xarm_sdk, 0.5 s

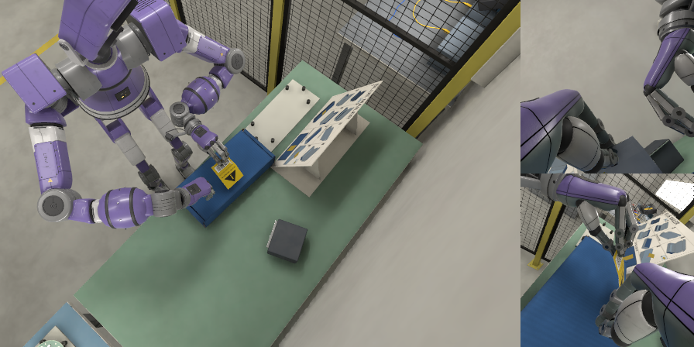R 471 4 130, 0 7 -100, -1 100 7, 0, tips 14 45 123, 21 50 125, 5 49 124, -13 51 122. L 435 118 173, 80 8 -60, -60 -6 -80, 0, tips 14 -40 125, 20 -50 125, 3 -52 125, -13 -49 121. Base. Camera 869 -97 1349, -25 23 -94, 64 77 2
right.set_servo_cartesian([470.6, 3.5, 130.4, 175.9, 0.0, -179.5])
right.set_gripper_position(0)
right.move_thumb(14.1, 44.5, 122.9)
right.move_index(21.5, 50.0, 125.2)
right.move_middle(5.1, 49.4, 124.4)
right.move_ring(-12.9, 50.7, 121.8)
left.set_servo_cartesian([434.8, 117.8, 173.1, -126.9, -0.1, -84.5])
left.set_gripper_position(0)
left.move_thumb(14.4, -39.6, 124.7)
left.move_index(20.5, -49.9, 125.3)
left.move_middle(3.3, -51.7, 124.7)
left.move_ring(-12.6, -48.6, 121.2)
base.move(0.0, 0.0, 0.0)

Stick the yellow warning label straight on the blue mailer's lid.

right.set_servo_cartesian([470.6, 3.6, 130.4, 175.9, 0.0, -179.5])
right.move_thumb(18.2, 69.5, 110.3)
right.move_index(19.7, 33.0, 117.1)
right.move_middle(5.1, 42.4, 120.7)
right.move_ring(-12.9, 51.5, 121.8)
left.set_servo_cartesian([427.7, 118.1, 145.9, -126.9, -0.1, -84.5])
left.move_thumb(15.9, -52.4, 120.4)
left.move_index(20.1, -46.8, 123.3)
left.move_middle(3.8, -48.0, 122.8)
left.move_ring(-12.6, -48.5, 121.1)
base.move(-0.1, 0.0, 0.0)
